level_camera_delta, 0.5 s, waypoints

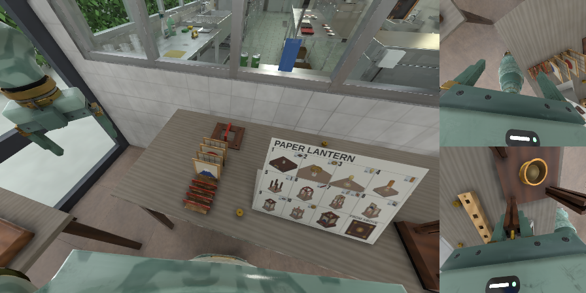R 678 421 100, 1 100 0, -25 0 -97, 24. L -338 276 250, 0 100 0, 87 0 50, 110. Base. Camera 1412, 0 77 64, 100 0 0

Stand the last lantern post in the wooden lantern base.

R499513500500500500477 L500500500 B500500500
